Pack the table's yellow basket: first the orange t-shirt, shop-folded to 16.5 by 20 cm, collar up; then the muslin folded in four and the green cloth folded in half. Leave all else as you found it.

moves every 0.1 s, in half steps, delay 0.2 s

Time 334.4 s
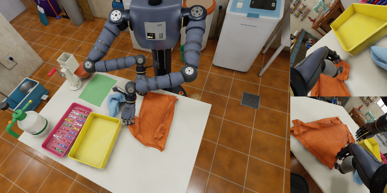C557 R470737409500600500494500400016t515532624i521563626m504564625r487564621l472566609e391686430 L445734358500600500534500594016t515468624i521437625m504436625r488436622l472433609e534678393

R498520501 L497530503
R498518501 L498526501
R498514499 L500520500
R500508500 L500514500
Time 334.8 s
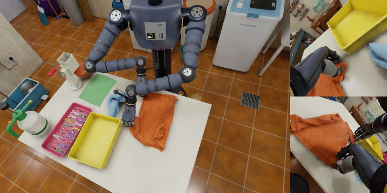C557 R469742409500600500493500400018t515530624i521564626m504564625r487564621l472566609e390687431 L444741358500600500535500594018t515470624i521437626m504436626r488436622l472433609e532681395

R502504501
hold
hold
hold
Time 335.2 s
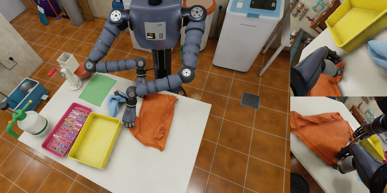C557 R469743409500600500493500400018t515530624i521564626m504564625r487564621l472566609e390688432 L444743358500600500535500594018t515470624i521437626m504436626r488436622l472433609e532682396

R500502500t500505500i500494500m500496501r500496500l500495500 L502502501t500495500i500506500m500506500r500505500l500505500
R500504500 L502504501
Rt500505500i500494500m500495500r500496500l500495500 L500506500t500495500i500506500m500506500r500506500l500505500
Rt500505500i500493500m500494500r500496500l501495500 Lt500495500i500506500m500506500r500506500l500505500
R500502500t500505500i500493500m500494500r500496500l500495500 Lt500495500i500506500m500506500r500505500l500505500
Rt500505500i500492499m500494500r500496500l500495500 Lt500495500i500507500m500506500r500506500l500505500
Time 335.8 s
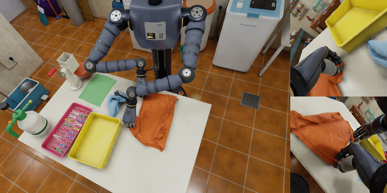C557 R469744409500600500493500400009t515535625i521558626m504559626r487560621l472561609e390688432 L444744358500600500535500594008t515465625i521443626m504442626r488442622l472439609e532682396

Rt500506499i500492498m500494499r500496500l500495500 Lt500494500i500507499m500506500r500506500l500505500
Rt500506500i500493498m500494500r500496500l500495500 Lt500494500i500507498m500506499r500506500l500505500
R500504500t500507499m500494499r500496500l500495500 L502506501t500492499m500506499r500505499l501505500
Rt500508497i499494498m500498499r500493500l500495500 Lt501483494i499511496m501505497l501505500
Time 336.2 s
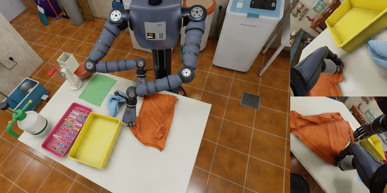C557 R469744409500600500493500400000t515538625i522552626m504552625r487555621l472554609e390688432 L444744358500600500535500594000t515463626i521448626m504448626r488449622l472445609e532682396

Rt502522491i498487495m500495497 L500504500t503470486i498518492m501509495
R498502499t504534483i497480491m501492495 Lt505460479i497524489m502511493r500501500
Rt505536481i497477489m501491495 L500504500
R500502500t505531483i497480490 Lt505461480
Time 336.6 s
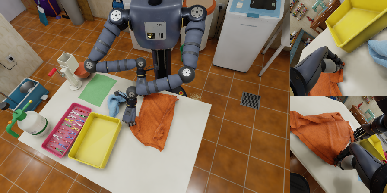C557 R469744409500600500493500400000t514544623i521550625m504549625r487548621l472549609e390688432 L444744358500600500535500594000t514461625i521448626m503450626r488453621l473451609e532682396

hold
hold
hold
hold
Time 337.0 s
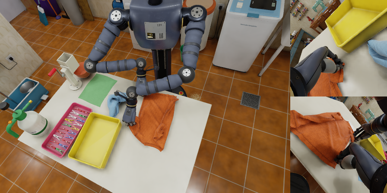C557 R469744409500600500493500400000t514548622i522549625m504549625r487547621l472549609e390688432 L444744358500600500535500594000t515462626i521449626m508450626r488453621l473451609e532682396

R500496500501500502500 L502494501501500502500
R502490501502498507500 L502484501503500505500
R504484499502496509500 L504474499502500507500
R505482497502496509500 L507468498502500509500
R507480498503498511500 L509466497502500509500
R509480498503498511500 L511466497503500509500
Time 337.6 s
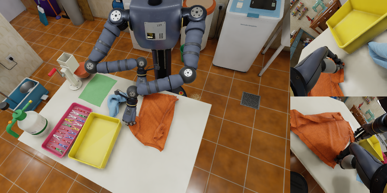C557 R469742409495600501494501400000t514548622i522549625m504549625r487547621l472549609e393687429 L445740358496600501535500594000t515461626i521449626m508450626r488453621l473451609e536682394

R511480497503498511500t503510496i498493497m500497498r500503500l501503500 L515466498503500509500
R511480497502498513500l501504500 L518464495503500511500
R516480496502496513500t503512495i498491496m500496498 L523464494503500511500
R518482497502496513500t503512495l500502500 L525466495503500511500e540486491
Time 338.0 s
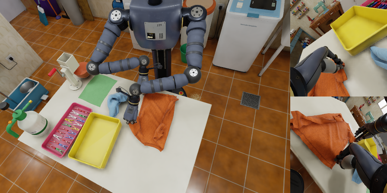C557 R471738409486599503496503400000t514547623i522551626m504550625r487549621l473550609e399687424 L447732357489599503535501594000t515461626i521449626m508450626r488453621l473451609e542680393

R511490497502498509500t502507497i499492497m500497499 L516480496
Rt501501499i500496499m500499500
Rt501497500i500498500m499500500 L500500500
hold
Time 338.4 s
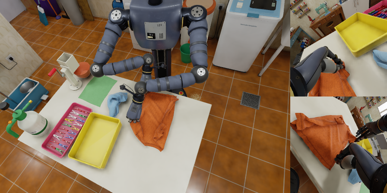C557 R473734408479598504498504400000t513547623i521552626m504550626r487550621l473553609e404686421 L451727356483598504534502594000t515461626i521449626m508450626r488453621l473451609e548678391

Rm500501500 L500500500
Rt501501499m500501500
R502500501i500499500
Rt501501499
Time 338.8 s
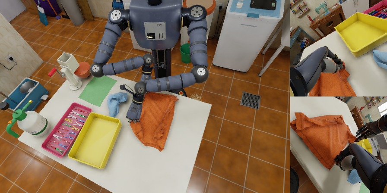C557 R473735408479598504498504400000t513544623i522551626m503550625r487550621l473553609e403686421 L451727356483598504534502594000t515461626i521449626m508450626r488453621l473451609e548678391

Rm500499500
Ri500499500
hold
hold
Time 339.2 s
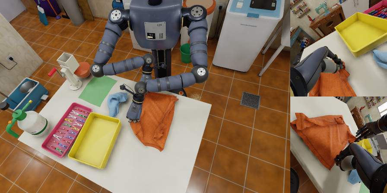C557 R473735408479598504498504400000t513543622i522551626m503550626r487550621l473553609e404686421 L451727356483598504534502594000t515461626i521449626m508450626r488453621l473451609e548678391

R500500500501502498500t501500500i501501500m500501500r500502500l500501500
R496500499499504496500t500493501i501508502m499507501r500507501l499507500
R492502498498506493500t500486501i502514501m500512500r500511500l499510500
R490504499497506491500t501485501i501515502m501512500r501508499l500512500
R490508499498508487500i500511500m501509499r500509500e474500515
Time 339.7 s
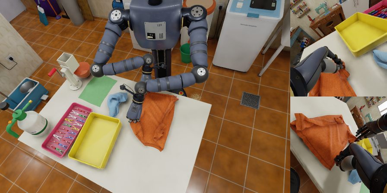C557 R472735408481598504496503400000t513540623i523553626m503554626r487555622l472556609e402686422 L451727356483598504534502594000t515461626i521449626m508450626r488453621l473451609e548678391

R488510498496510486500t501496500i498505499l501505500
R490512499496510486500
R491516502496510486500i499500499r500501500l500501500
R493518502496510486500
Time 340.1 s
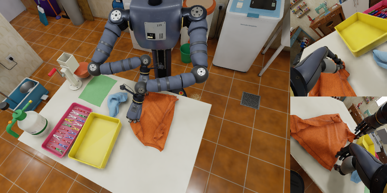C557 R470736407490600502489501401022t514528623i522566627m503565625r487565622l473567609e397687426 L451727356483598504534502594000t515461626i521449626m508450626r488453621l473451609e548678391

R494522505497508489500t500501501
R495520503t501501501i499499499
R498518499
R501514498501500498500
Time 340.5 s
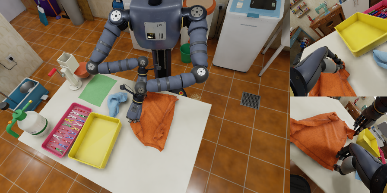C557 R469741408499600500483500401022t514528624i522565626m503565625r487565622l472567609e393690430 L451727356483598504534502594000t515461626i521449626m508450626r488453621l473451609e548678391

R502510501
R500504500
hold
R500500500
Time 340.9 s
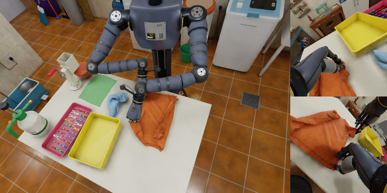C557 R469743408500600501483501401021t515529624i521564625m503565625r487565622l472567609e393690431 L451727356483598504534502594000t515461626i521449626m508450626r488453621l473451609e548678391

hold
Rt500504500i500497500m501496500r500496500l500496500
R500504500t500505500i500496500r500495500l500495500
R500506500m500495500r500495500l500495500
Rt500505500i500496500m500495500r500495500l500495500
Rt500505500i500496500r500495500l500495500
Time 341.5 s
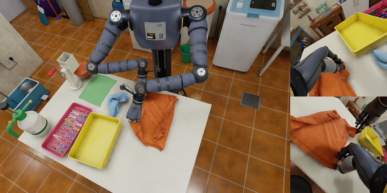C557 R469744408500600501483501401015t515532624i521562625m504562625r487561622l472563609e393691431 L451727356483598504534502594000t515461626i521449626m508450626r488453621l473451609e548678391

R499504502i500496500m500495500r500495500l500495500
Rt500505500i500495500m500495500r500495500l500495500
R499506502t500505500i500495500m500495500r500495500l500495500
R500506500t500506500i500494500m500495500r500495500l500495500
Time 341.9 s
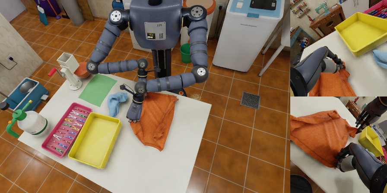C557 R469744408500600500483500401006t515536625i521558625m504556625r487555622l472557609e393691431 L451727356483598504534502594000t515461626i521449626m508450626r488453621l473451609e548678391

Rt500508500i500493500m500495500r500495500l500494500
Rt500502499i500493499m500494500r500495500
R498506499i500493498m500494499l501497500
R498506501t502518494i499491497m500495497
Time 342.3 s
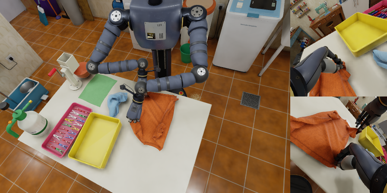C557 R470744408500600500483500401000t514539626i521553626m504552626r487549622l472551609e393691431 L451727356483598504534502594000t515461626i521449626m508450626r488453621l473451609e548678391

R499504502t503532487i499485493m501493495 L500500500
R499504502t505542480i498480490m501491494
Ri496481490
Ri495487494m501488494
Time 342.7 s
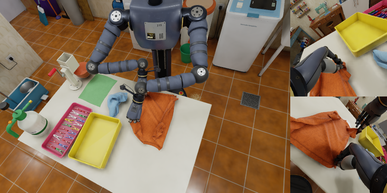C557 R470744408500600501483501401000t515543625i524547625m504551626r487547622l473549609e393691431 L451727356483598504534502594000t515461626i521449626m508450626r488453621l473451609e548678391

Ri497485493
Rt507531483i497484492
Rt507531483m504486493
hold
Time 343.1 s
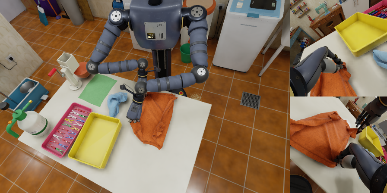C557 R470744408500600500483500401000t512549623i521546624m501553627r487547622l473549609e393691431 L451727356483598504534502594000t515461626i521449626m508450626r488453621l473451609e548678391

hold
Rt507530484
R498504499499500502500
R500498500501498504500
R501490498502496509500
R505478497504494514500
R513470498504494520500
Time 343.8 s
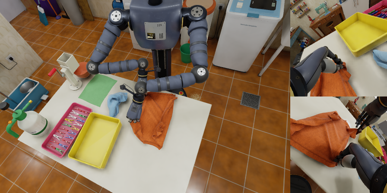C557 R469743408498600501484500401000t512551623i522547624m500554627r487547622l473549609e394691430 L451727356483598504534502594000t515461626i521449626m508450626r488453621l473451609e548678391

R522466496505492525500
R525468495506492523500
R516480496502496513500
R504494499
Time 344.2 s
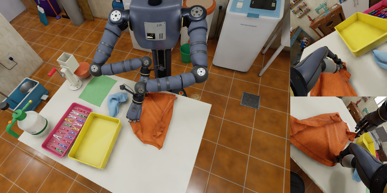C557 R472737407483598504489502401000t512552622i522547624m500554627r487547622l473549609e404689422 L451727356483598504534502594000t515461626i521449626m508450626r488453621l473451609e548678391

hold
hold
hold
hold
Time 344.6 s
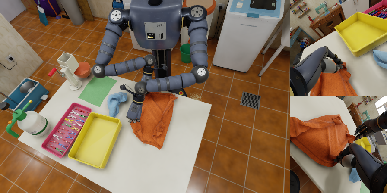C557 R473735407479598504490502400000t512552622i522547624m500554627r487547622l473549609e405689421 L451727356483598504534502594000t515461626i521449626m508450626r488453621l473451609e548678391

hold
R503490505502498507500e516482482 L504490507502502507500
R508482509502496513500e533466466 L510478516503502511500
R517482505502496515500e549448454 L525476508504500514500
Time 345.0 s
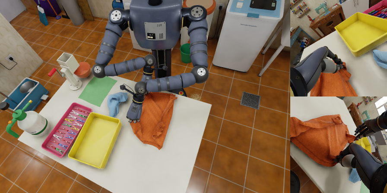C557 R473735407479598504490502400000t512552622i522547624m500554627r487547622l473549609e406687420 L451727356483598504535502594000t515461626i521449626m508450626r488453621l473451609e549679391

R523488499503496518500e557440450 L537478496504500514500
R525492493503496518500e561444458 L543484490504500514500
R525494493504498516500e560456468 L543488488504500514500
R526498495504498516500e560466474 L543496490504500514500
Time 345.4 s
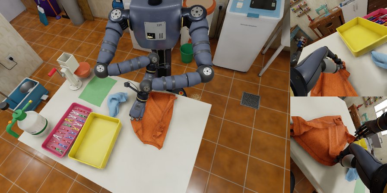C557 R476732407467594505493503400000t512552622i522547625m500553627r487547622l473549609e418676410 L456722357473596507535503594000t515461626i521449626m508450626r488453621l473451609e559679392

R526500495502496515500e558472480 L540502491504500514500
R526502495502496515500e557476486 L541506489502500513500
R525506495502496515500e553484491 L541510489502500513500
R523510494502496515500e554486493 L538516493504500514500
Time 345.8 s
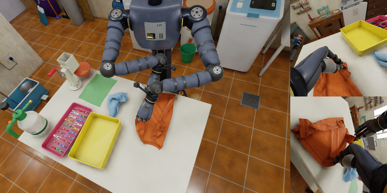C557 R481731406456590506495504400000t512552622i522547625m500553627r487547622l473549609e430669405 L465721355463592510534504594000t515461626i521449626m508450626r488453621l473451609e571681395

R522512496502496515500e549492496 L534520491505500512500
R520512496502496515500e544498499 L530524492503500511500
R516514496502496515500e542498500 L525526493503500511500
R513516498500496513500e539498501 L523528494503500511500
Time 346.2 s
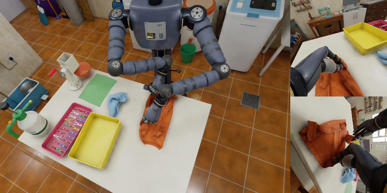C557 R486733405446584506497505400000t512552622i522547625m501553627r487547622l473549609e441668404 L472724353455588512534505594000t515461626i521449626m508450626r488453621l473451609e579683399

R513514498500496513500 L521528494503500511500
R511514499500496513500 L516530496503500511500
R508516500501496511500 L511528497502500509500
R506516500502496509500 L509528498502500509500
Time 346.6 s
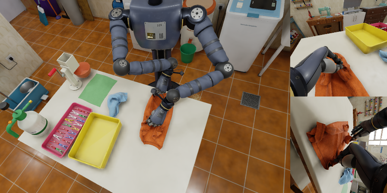C557 R489736404437578504499505400000t512552622i522547625m501553627r487547622l473549609e449668405 L477730352447584514534505594000t515461626i521449626m508450626r488453621l473451609e584686403

R504516499502496509500 L506526500502500509500
R502514501500496508500 L504524499502500507500
R502510501500496508500 L502518501502500507500
R500506500 L500510500
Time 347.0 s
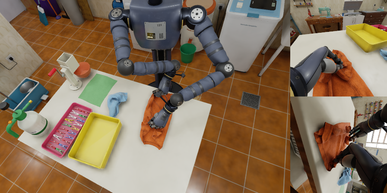C557 R490740404431573503502506400000t512552622i522547625m501553627r487547622l473549609e453670406 L478736351442580515533506594000t515461626i521449626m508450626r488453621l473451609e585689405

L500504500
hold
hold
hold
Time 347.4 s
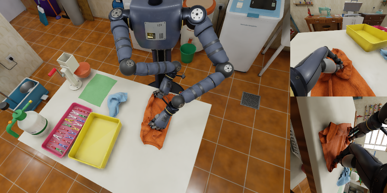C557 R490741404429571502503506400000t512552622i522547625m501553627r487547622l473549609e454670406 L479738351440579516533507594000t515461626i521449626m508450626r488453621l473451609e585690405

L500496500
Re504492499 L499494496
R501498502 L500490492
R503498503 L499488489
R503500503 L503488484
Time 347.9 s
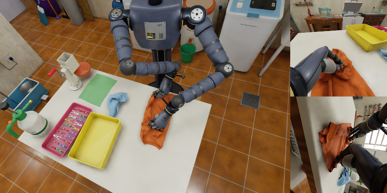C557 R490740404429571502503506400000t512552622i522547625m501553627r487547622l473549609e454669406 L479737350440579516533507594000t515461626i521449626m508450626r488453621l473451609e585689405

R506500502 L506488479
R506500502 L509492478
R507500504 L510498480
R507500504 L512498483
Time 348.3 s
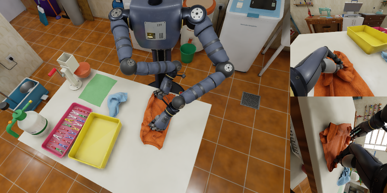C557 R491740405429571502503506400000t512552622i522547625m501553627r487547622l473549609e455669406 L479735347440579516533506594000t515461626i521449626m508450626r488453621l473451609e585686403

R506500502 L513498485
R504500501 L510500488
L507500492
hold
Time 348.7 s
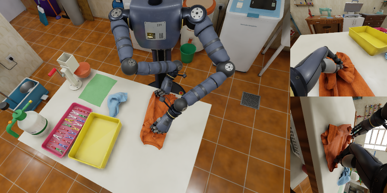C557 R492740405429571502503506400000t512552622i522547625m501553627r487547622l473549609e456670407 L482734343440579516533507594000t515461626i521449626m508450626r488453621l473451609e585684402

hold
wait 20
Rt507523487i498486493m504488493r500502500l499502500 Lt504465483i498520491m497509495r500498500l499499500
Rt505505496i499501499m503497496r500510501l498508501 Lt502482492i499506497m496500498r499492501l498492501
Rt504487501i500514501m502509499r500514500l499516500 Lt500503498i500491499m497489499r500485501l499486501
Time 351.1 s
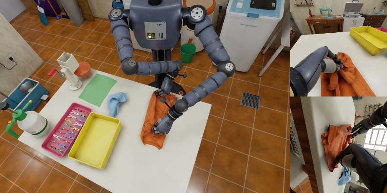C557 R492740405429571502503506400000t512552622i522547625m501553627r487547622l473549609e456670407 L482734342440579516533507594000t515461626i521449626m508450626r488453621l473451609e585684402

Rt503475503i501518502m501509498r500516500l500520500 Lt500511499i500487499m498485500r500481501l500483500
Rt504473504i500514502m501512500l501512499 Lt500515500i500485499m499485500r500488500l501489500
Rt503482503i500511501m501508500r500508500l501506499 Lt500511501i500491500m499492501r500494499l501494499
Lt500504500i500497500m500498500
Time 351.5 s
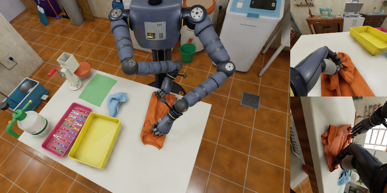C557 R492740405429571502503506400007t514538623i521560626m503561625r487562622l471566610e456670407 L482734342440579516533507594012t515466624i521439625m504438625r487436622l472436610e585684402

Rt500499500 Li500501500
Lt500499500l500499500
hold
hold
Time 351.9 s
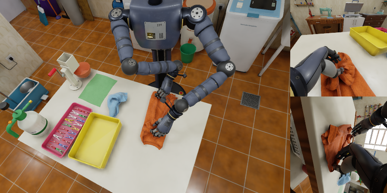C557 R492740405429571502503506400025t515527625i521567626m504567626r487568622l472569609e456670407 L482734342440579516533507594023t515472624i521434625m504434625r487434621l472432609e585684402

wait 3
R500496500e505488497 L500496500
R500488500e506480495 L502486501
R502474499501500498500e502476494 L506474500501500498500
R507462498500500494500e496472493 L509462497499502496500e511472493
R511460499498502487500 L508460494494506492500e508464488
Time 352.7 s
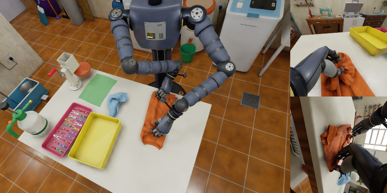C557 R492739405429571502503506400025t515527625i521567626m504567626r487568622l472569609e457666406 L483733342440579516533506594023t515472624i521434625m504434625r487434621l472432609e586683402

R513464498498504479500e471490493 L507464492492512485500e502464486
R514470496498504472500e458506494 L509472492491514481500e496466484
R512476493499504470500e455516497 L508474488491514481500
R517482493499504470500e458524500 L510478488489514480500
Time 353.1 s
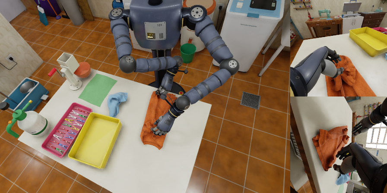C557 R495731404439579502502505400025t515527625i521567626m504567626r487568622l472569609e451664404 L485725341448584516539507592023t515472624i521434625m504434625r487434621l472432609e587676399

R522486490499504470500e463530504 L513480485490516478500
R529490488497504470500e473534506 L515482484488516478500
R533492487496504472500e476542510 L517482480488516478500
R536492486498502472500e482542511 L518484476488516478500
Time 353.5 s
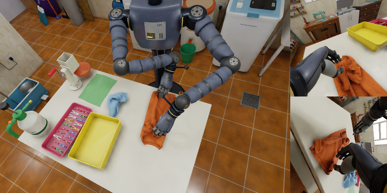C557 R500728403458591503500503400025t515527625i521567626m504567626r487568622l472569609e444670405 L488721338463592514550507586023t515472624i521434625m504434625r487434621l472432609e585669396

R539494482498502472500e488542513 L518484474488516478500
R541494481498504472500e494536513 L521488473488516478500
R544496480498504472500 L521490471490518478500
R544498480497504474500 L521490471490516478500
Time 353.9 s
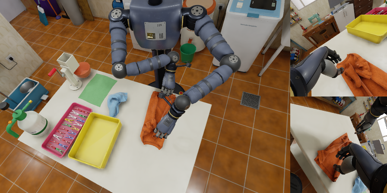C557 R509727399478597502498501400025t515527625i521567626m504567626r487568622l472569609e441679408 L493718333480598508561506579023t515472624i521434625m504434625r487434621l472432609e582664393

R541500483498502479500 L518494474491514481500
R536498486497502482500 L515496479492510485500
R526498489498502487500 L511500485493508489500
R514500494 L507500490
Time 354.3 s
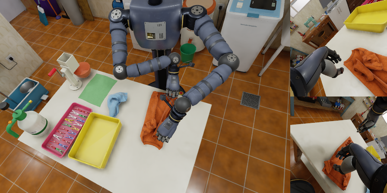C557 R519726395495600501496501400025t515527625i521567626m504567626r487568622l472569609e442681409 L498716326496600503570501571023t515472624i521434625m504434625r487434621l472432609e579661392

R505500497 L503498497499502498500
hold
hold
hold
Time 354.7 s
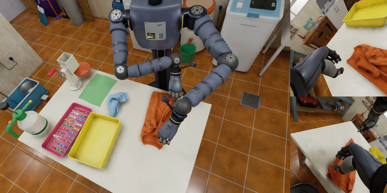C557 R522726393499600500496500400025t515527625i521567626m504567626r487568622l472569609e443682409 L499716324500600500573500569023t515472624i521434625m504434625r487434621l472432609e578661391

L498500499
R502500501
R506502502
R511504503501502498500
R519508506
